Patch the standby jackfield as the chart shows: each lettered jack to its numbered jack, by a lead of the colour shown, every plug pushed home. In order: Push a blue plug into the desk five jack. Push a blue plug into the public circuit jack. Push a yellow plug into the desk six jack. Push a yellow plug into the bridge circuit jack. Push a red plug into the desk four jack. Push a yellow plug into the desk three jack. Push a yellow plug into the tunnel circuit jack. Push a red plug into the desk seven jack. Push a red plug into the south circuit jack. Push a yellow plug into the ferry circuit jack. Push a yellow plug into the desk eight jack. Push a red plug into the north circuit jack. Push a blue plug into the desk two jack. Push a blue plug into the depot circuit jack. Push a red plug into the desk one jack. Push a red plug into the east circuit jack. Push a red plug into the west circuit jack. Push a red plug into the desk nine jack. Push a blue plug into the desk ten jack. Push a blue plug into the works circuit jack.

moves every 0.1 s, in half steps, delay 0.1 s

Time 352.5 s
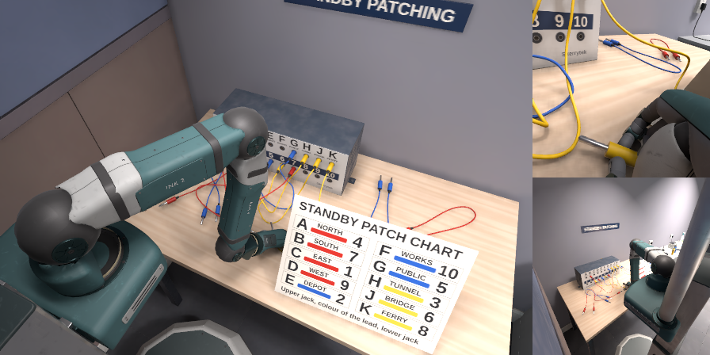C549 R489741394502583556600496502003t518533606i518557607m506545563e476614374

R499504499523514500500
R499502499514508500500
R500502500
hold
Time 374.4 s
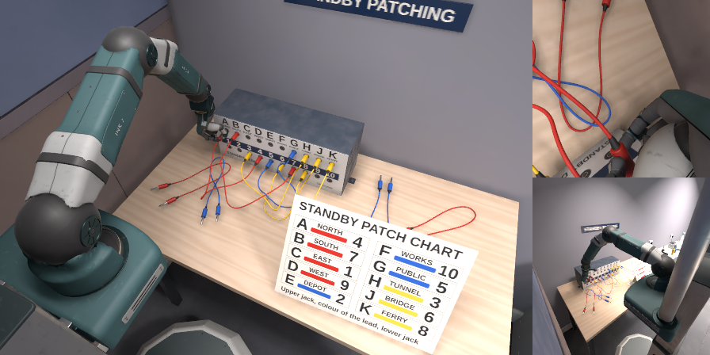C549 R447708472563577507425559530003t518534606i518558608m506546562e424587403

R504498510507498499500t502513493i503487492
R504498510507498499500t502515492i503485491
R504500507506496497500t502517491i504484489
R504498507506496497500t502519489i504482487
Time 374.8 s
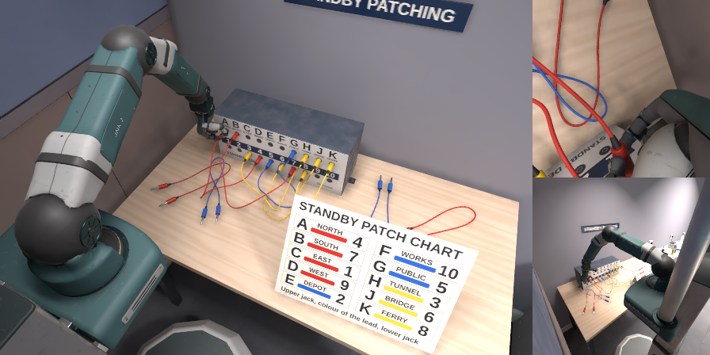C549 R447708474564576512425558531003t518534606i518558608m506546562e424586403

R503498506507496499500t503521488i505480486
R503498506508496497500
R504498507508496497500
R503496508507498499500
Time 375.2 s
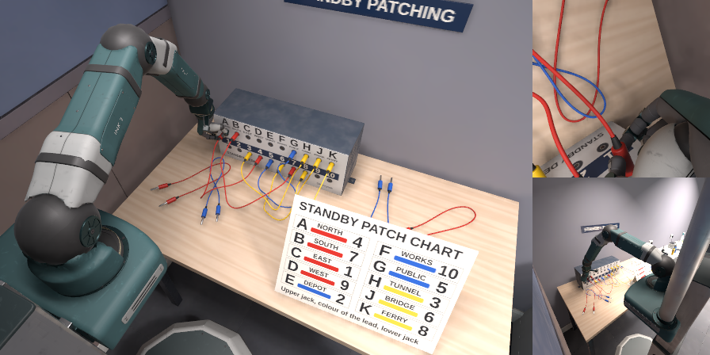C549 R447708474565574517425558531003t518534606i518558608m506546562e424585402

R504496510507498499500
R504496510508496497500
R506496511508496497500
R506496511508496497500
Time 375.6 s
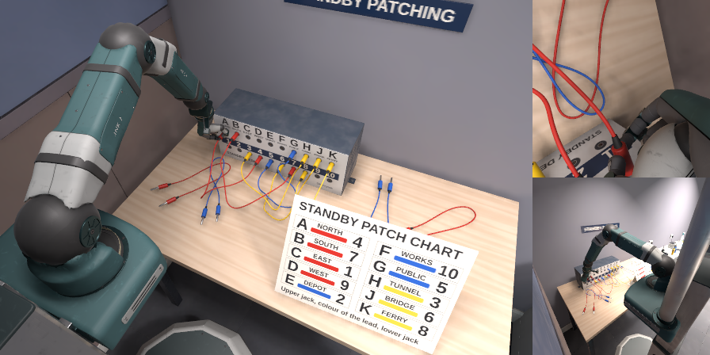C549 R448708475566572522425558532002t519534606i518558608m506546562e424584402

R507494513508496497500
R506494514508498497500
R506496514508498497500
R507496516508496497500
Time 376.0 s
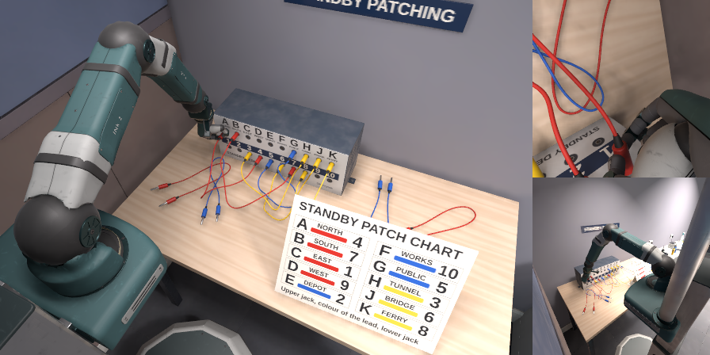C549 R448708475567570527426559532002t519535605i518558608m506546562e424584402

R509496517507496496500t501520489
R509494520507498496500
R511494523508498497500
R513494527510498496500
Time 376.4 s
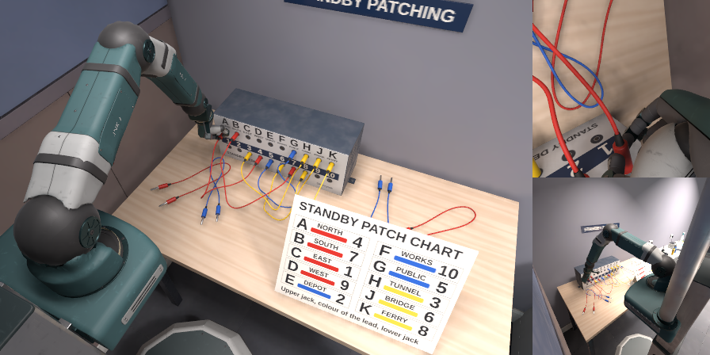C549 R448708476567567531426559532002t520535605i518558608m506546562e424584402

R513496527508496497500
R511494523507496496500
R509494520
hold
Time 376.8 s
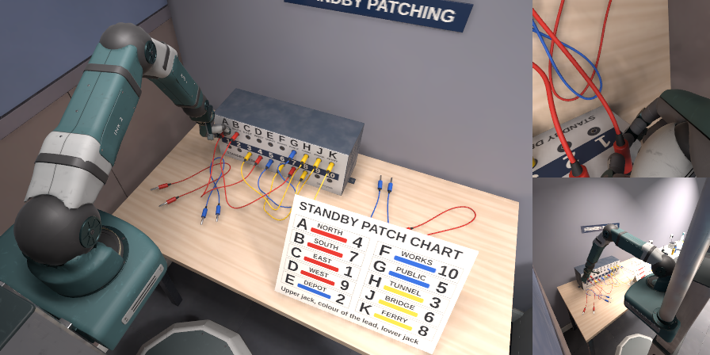C549 R449708478568564536427560533002t520535605i518558608m506546562e424585402

hold
R504494513t500510495i502489494
R501494507t500501500i500499500
R500494500t500498500i500502500
R497496494t500496502i500504500
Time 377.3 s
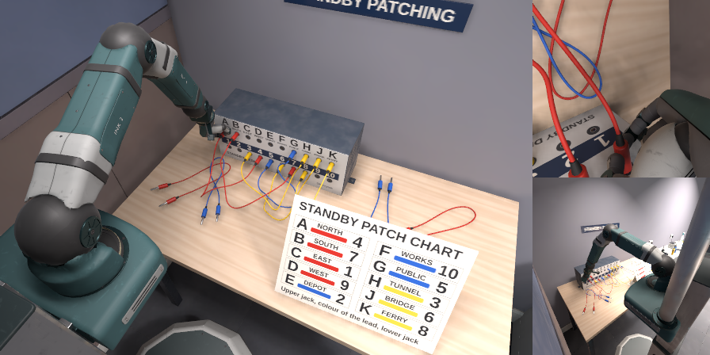C549 R449708478568563537427559533003t521534605i518558608m506546562e424584402

Rt498493499i499509499m500499503
R497498494500500500500t497491500i499509499m500498507
R487486493500498500500t497494500i499506499m500498507
R473472487500496500500t498498501i500502500m500499507
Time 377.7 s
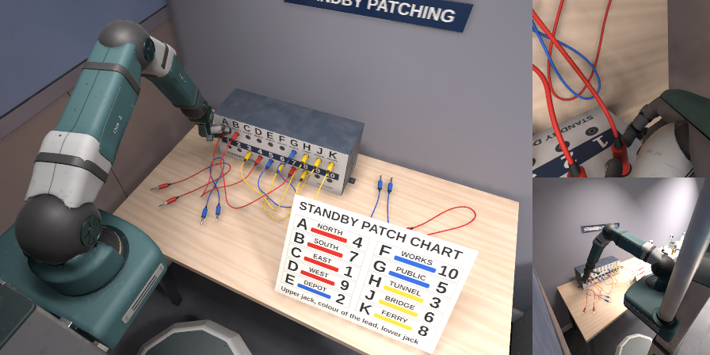C549 R449707477568563537427559533013t519528605i518566608m506544565e424583402

R462462473500494500500t499501501m500500505
R456462456m500500504
R464472445504508507500i500499500
R476486442506522514500
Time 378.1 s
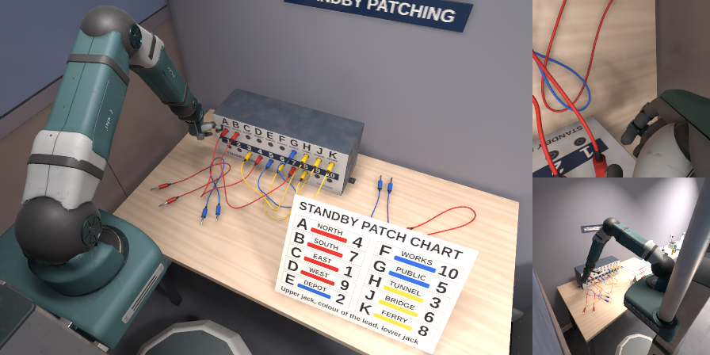C549 R441700472566563540425559531015t517526606i517568608m506543573e420574398

R494502452509532520500
R507514465510540521500
R512520470510542524500
R514520472510542524500
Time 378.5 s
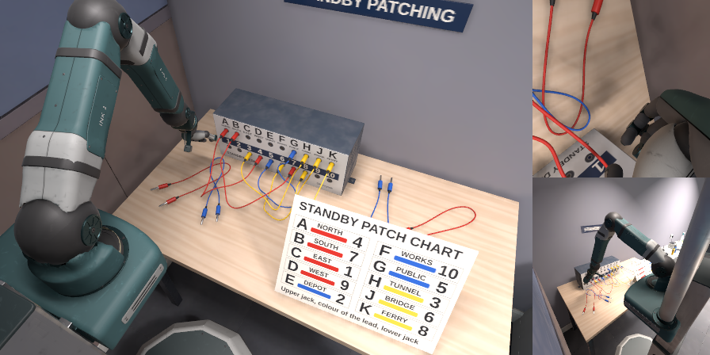C549 R439700461566569530428547551015t517526606i517567607m506543574e420569396

R514518472510542524500
R512518470512542525500
R513518473513542524500
R514518472513540524500
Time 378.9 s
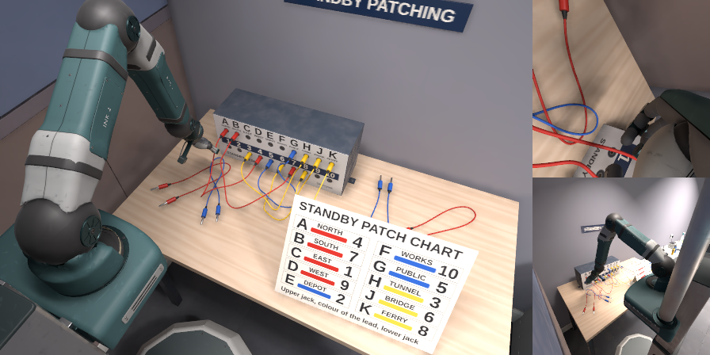C549 R441705454559579516441529575015t517526606i517567607m506543574e423570396

R514518472513540524500
R512520470513540524500
R512520470514540525500
R512518470514540525500
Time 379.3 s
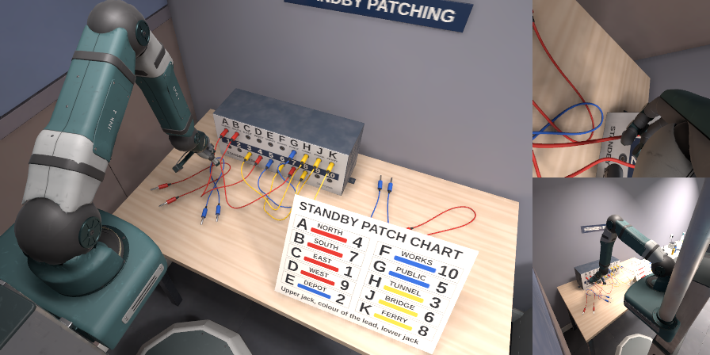C549 R443709448547588507463512592015t517526606i517567607m506543574e426573396

R512518470514540525500
R515520470514540525500
R514520472514540525500
R512520470514538525500
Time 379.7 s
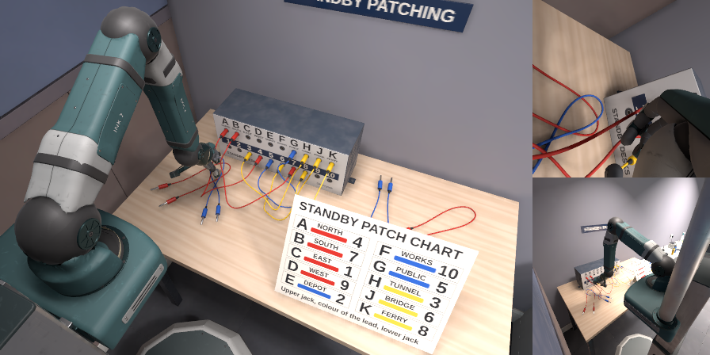C549 R445713442531595505491497600015t517526606i517567607m506543574e431576397

R512518470517538525500
R514518469517538525500
R514520469517538525500
R512520470517538525500
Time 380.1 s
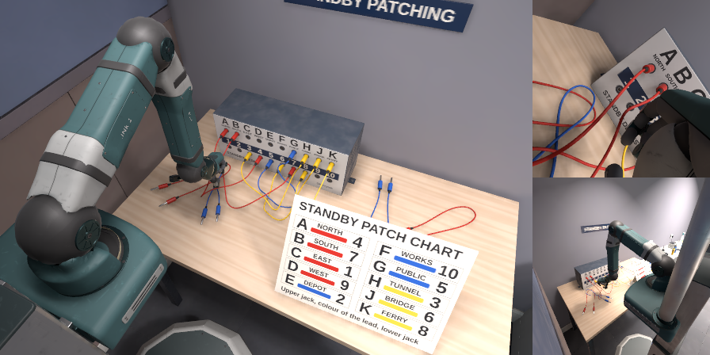C549 R447717436514598510522487597015t517526606i517567607m506543574e435581398

R512520470519538527500
R512520470519538527500
R514520469519536527500
R514520469520536525500
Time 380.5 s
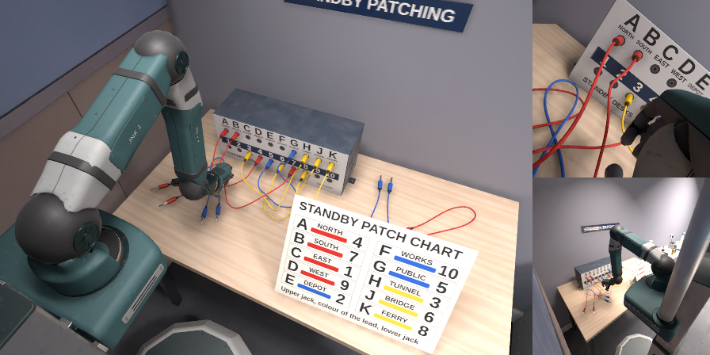C549 R449722430499598522551482584015t517526606i517567607m506543574e441588398

R514520469521536527500
R512520470521536527500
R511520469521536527500
R511520469521534527500
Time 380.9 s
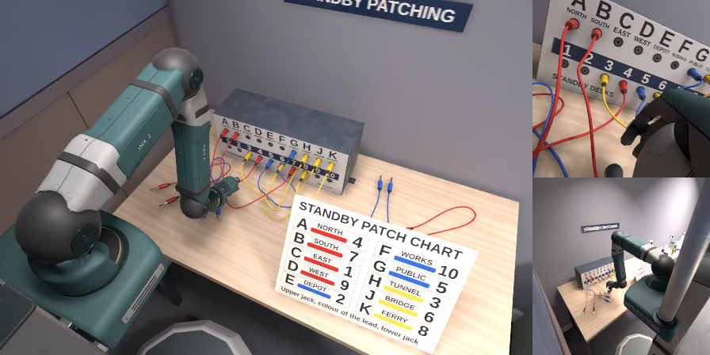C549 R451726424488591538575483564015t517526606i517567607m506543574e446597398

R511522469523534528500
R512520470523532525500
R508512480513520515500
R504504493
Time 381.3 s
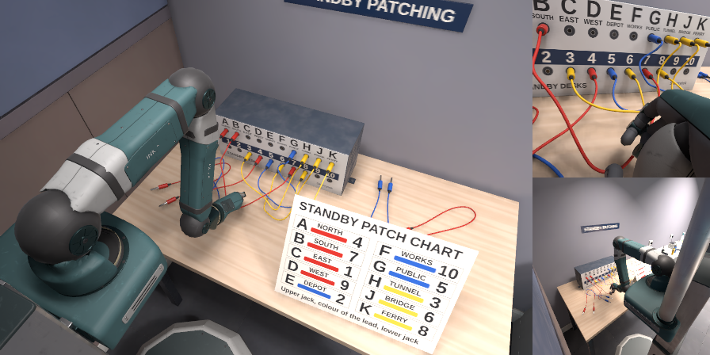C549 R453730418482580557591491541015t517526606i517567607m506543574e451607397

hold
R500500500501500499500
hold
R500500500500500500500
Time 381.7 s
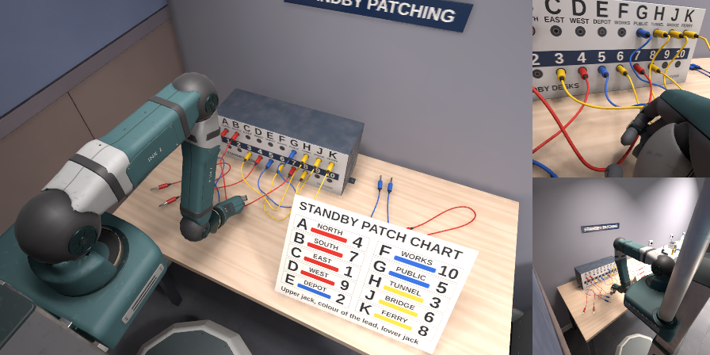C549 R453730417482579559592493538015t517526606i517567607m506543574e451609397

R501502499501502501500
R504506493504508507500
R504508487510514513500
R503506489509510508500
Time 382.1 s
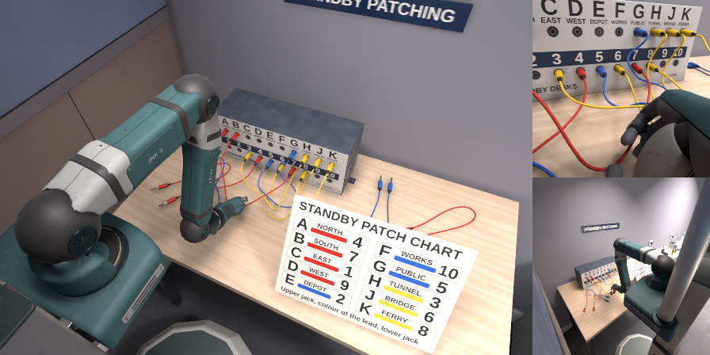C549 R454731417482577561593494535015t517526606i517567607m506543574e452610396

hold
hold
hold
R486506506500496500500t500499500i500502500
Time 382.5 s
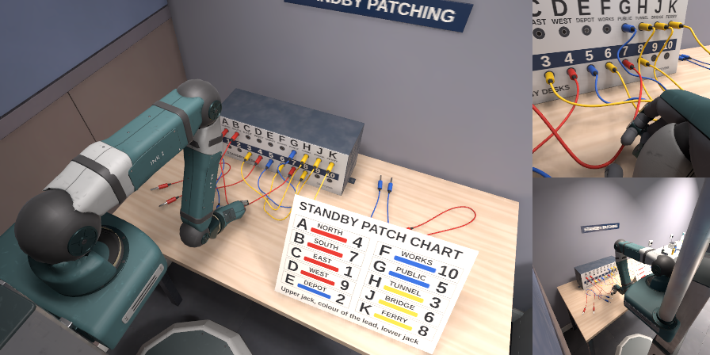C549 R454731416482574564595496531015t517526606i517567607m506543574e452612396

R469514514500490500500
R453520522500486500500
R446524523500484500500
R459528516500488500500
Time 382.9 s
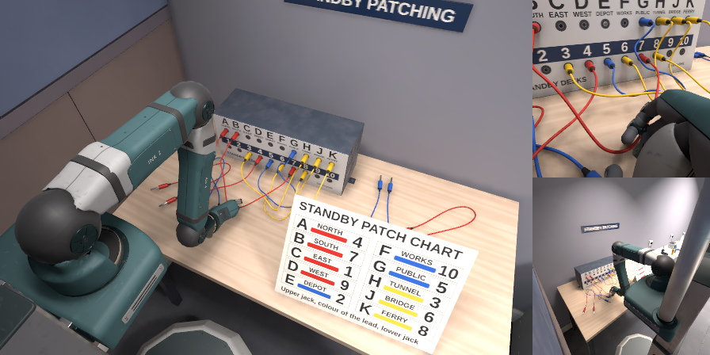C549 R447734419477574563592496538016t517525606i517569607m506543574e448615398

R477530509500494500500
R490528504
R497524503
R500516500
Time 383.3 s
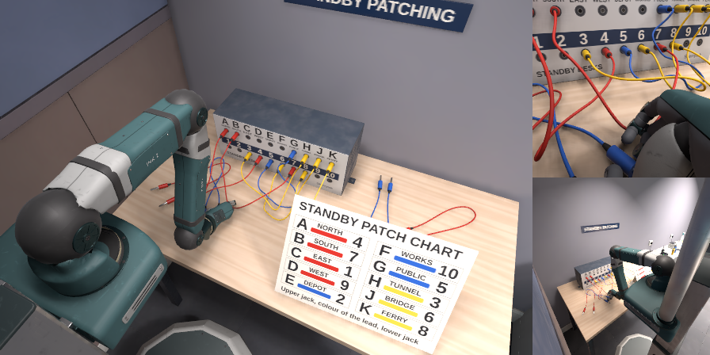C549 R442741421474574562591496542016t517525606i517569607m506543574e443621400

R500504500500500500500
Rt498499501
hold
hold
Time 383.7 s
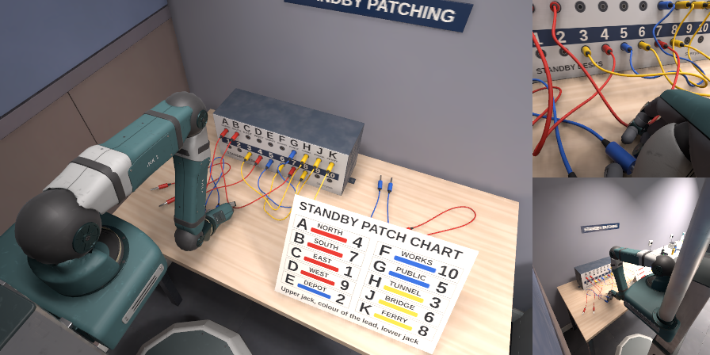C549 R442742421474574562591497542016t518526606i517569607m506543574e443622400

R501500499t499504501i500495500
R501498499
hold
Rt500503500i501495500
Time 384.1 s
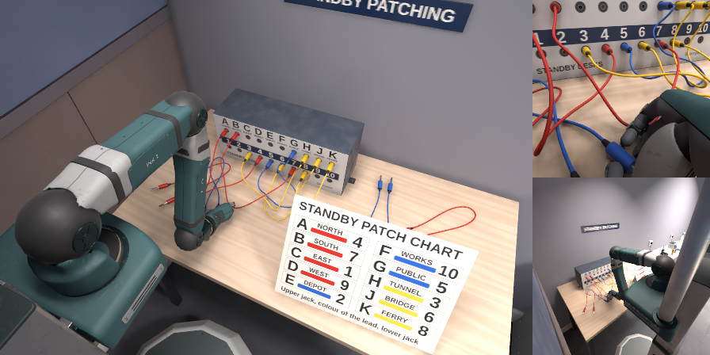C549 R442741421474574562591497542011t518528607i517565608m506543574e443622400

R501500501t499497499i500495500
hold
Rt500500499i500499499
Rt500504499i500498498m500500499
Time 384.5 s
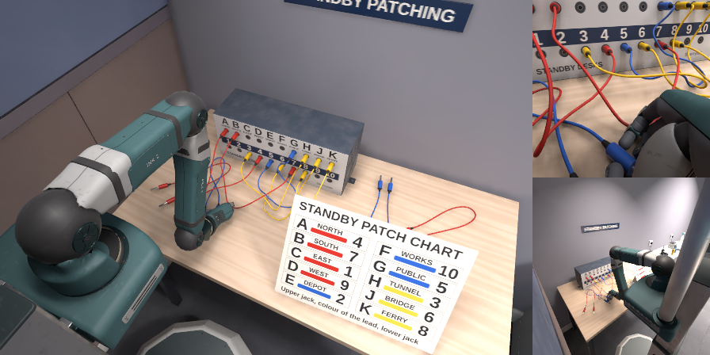C549 R442741421474574562591496542011t517526606i518561608m506543574e443622400

Rt501506499i501497498m500500497
Rt500506499
Ri501496499m500500497
Rt500505498i500496499m500500497
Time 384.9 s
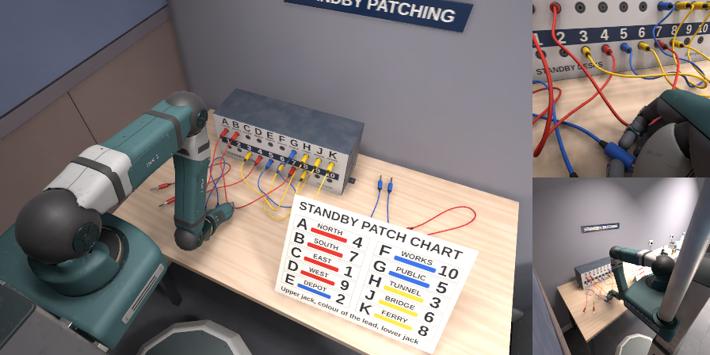C549 R442741421474574562591496542006t518530606i519560607m506544571e443622400

Rt500502499i500498500m500500497
Rt500503499m500500497
R500500500i500497499m500500497
Rm500500497
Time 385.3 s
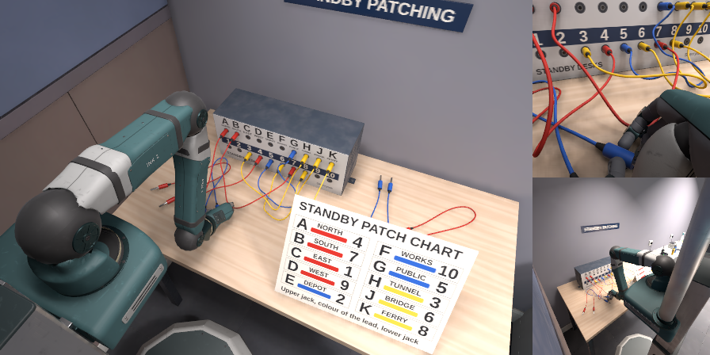C549 R442741421474574562591496542004t518533605i518559607m506544568e443622400

Rt500502499i501496498m500500497
Rt500503499m500501498
Ri501495498m500501498
hold
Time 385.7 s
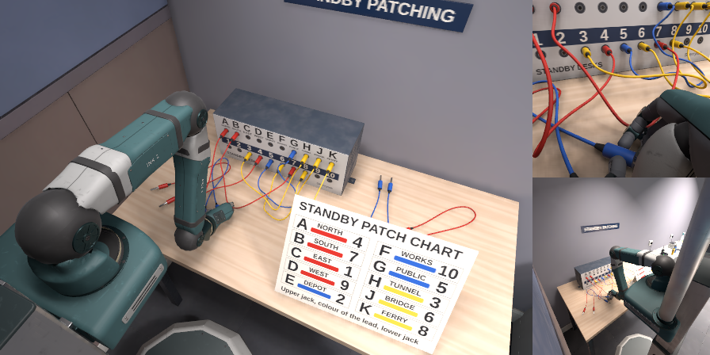C549 R442741421474574562591496542003t518534605i518559607m506544564e443622400

hold
R500480500t500503499i501494498
R503458497t500504498i501494497
R511448480500506500500i501494497
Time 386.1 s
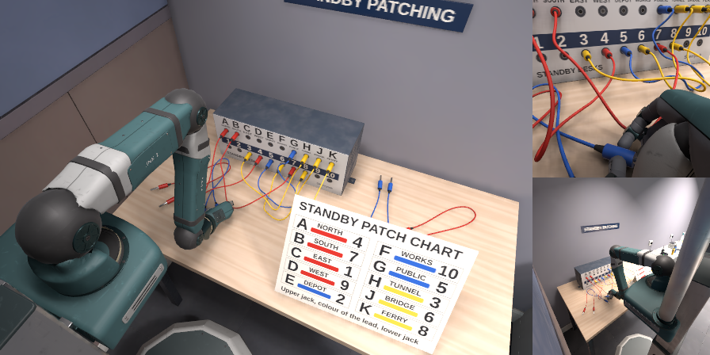C549 R442738421474574562591496542003t518534605i518559608m506545563e443620401

R522454460500510500500t500505498i501493497
R538474433500518500500t501506498m500500499
R549498416500526500500i502492496
R540520428501524501500
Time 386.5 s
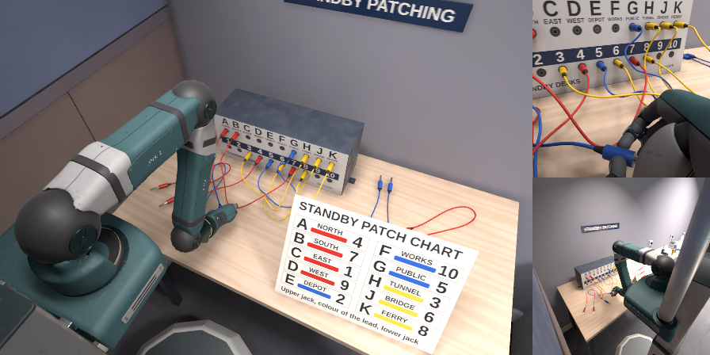C549 R448731410481575564595496532003t517534606i518559608m506545563e449614398

R528536452500516500500
R514542477
R506540491499502499500t501505498i500494496
R503528497490494496500t501504499i500495497
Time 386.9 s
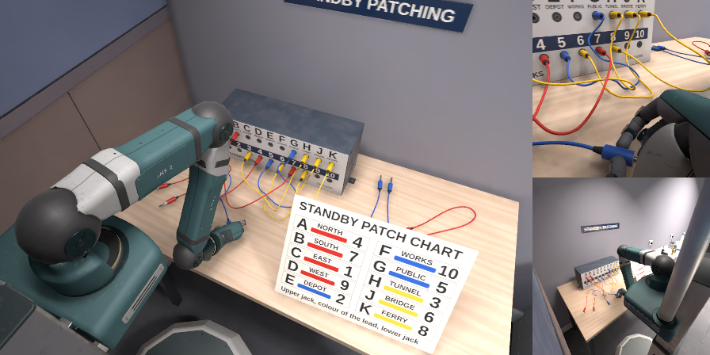C549 R454738401487574566597497523003t517534606i519558608m506545562e458623392

R501516499482488493500t501502499i500496498m500500501
R500506500474482492500t501503499
R501502501470480490500t501502499m500500502
R501502501470476490500t500503499
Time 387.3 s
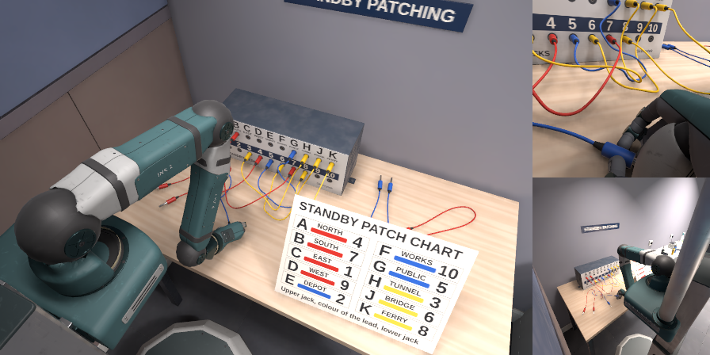C549 R454741401486584553594495533003t518534606i518559608m506545563e458622392

R499500501472474489500t500504498i501494497
R499500501474474486500t499505498m500500499
R500500503477472486500i501493496
R500500503477472486500i501494497
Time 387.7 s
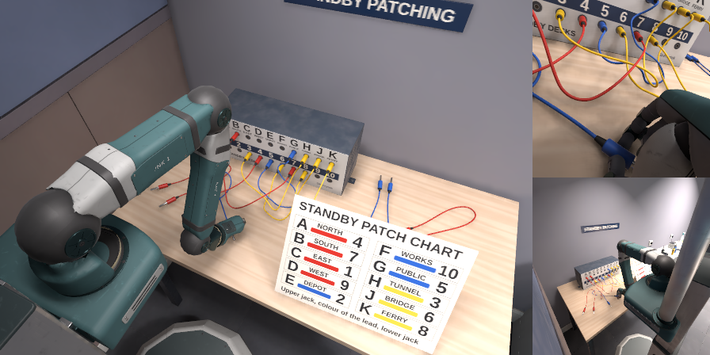C549 R454742400486594533586495551003t519534606i518559608m506545564e458614392

R499500501477472486500i501493497
R499500501479470485500i501494497
R499502501483470483500t500504499i501495498
R499502501484470482500t500503499
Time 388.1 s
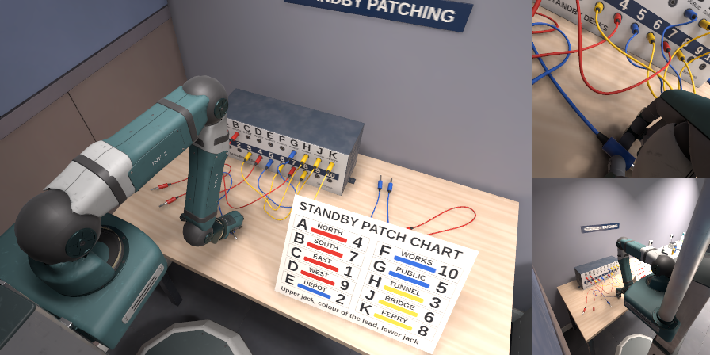C549 R454742400492599515572496569003t518534606i518558608m506545563e457608393

R499500501484470482500t500504498
R499502501484470482500t499505498i501494498
R499502501486470483500
R499502501487470482500t499506497i501493497
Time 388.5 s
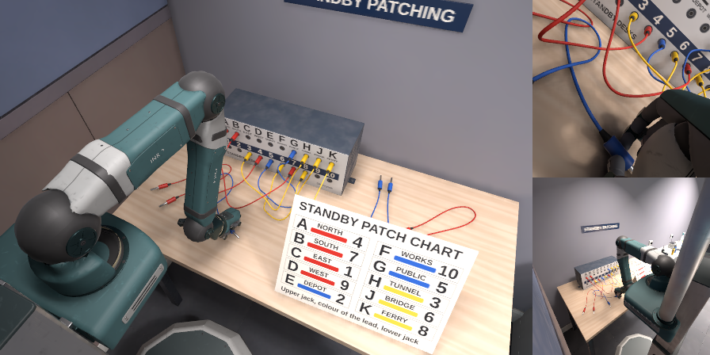C549 R454742400503600503555496584003t519534606i518558608m506545563e455606394

R500502500490470479500t499507497
R500502500491470477500
R499502501491470477500
R499502501493470476500
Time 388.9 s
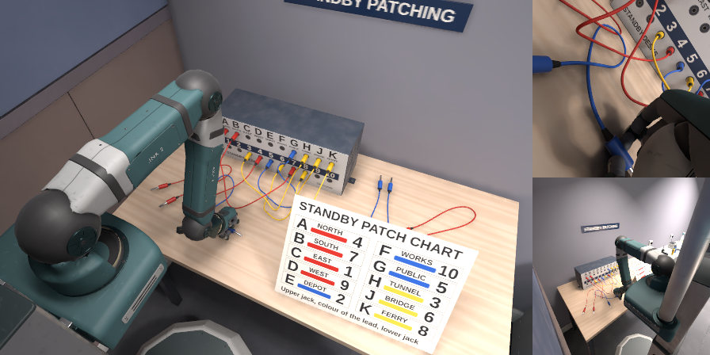C549 R455741400518598498534496594003t518534606i518558608m506545563e454606395

R497502500493470476500
R499502499494472475500
R499502499498472473500
R499502499500472472500
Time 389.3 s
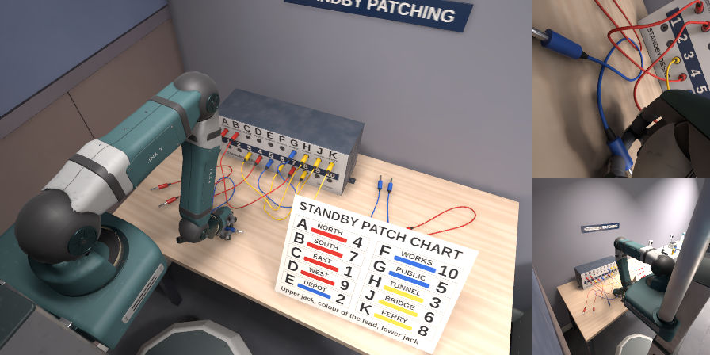C549 R455741400536593499512496599003t518534606i518558608m506545563e452608396

R499502499500474472500
R499502499500474472500
R500502500501476470500
R499504499504478467500
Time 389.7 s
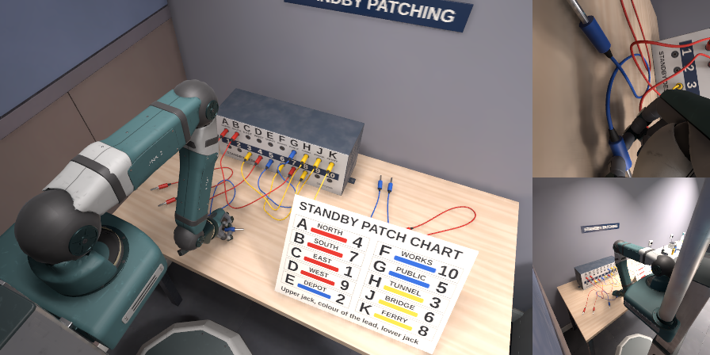C549 R456741400554584508491496600003t518534606i518559608m506545563e450613397

R499504499507478467500
R499504499505482472500
R500504500505486477500
R500504500503492486500
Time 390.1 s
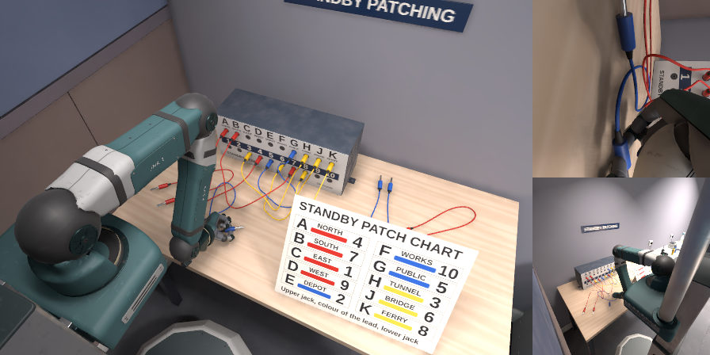C549 R456741400569570519476497597003t517534606i518559608m506545563e449621397

hold
R500502500
hold
hold
hold
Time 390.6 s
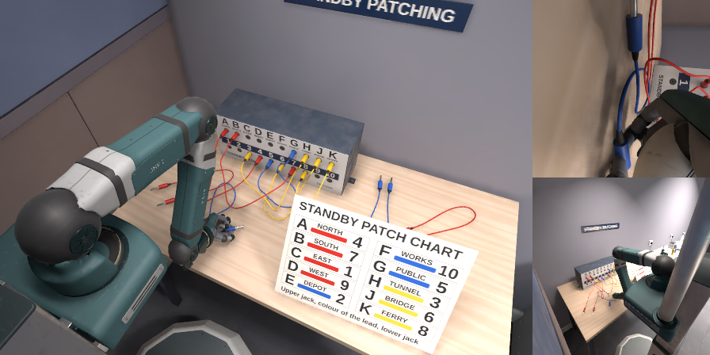C549 R456740400571567521474497596003t517534606i518559608m506545563e448624397

Rt502509495i502490495
R500500500t502516491i503484491m500500501
R500482500t504521487i505479486
R500458500500500500500m500501500
R497434503493496499500t504522487m500500499
R496418507482492502500t503522487
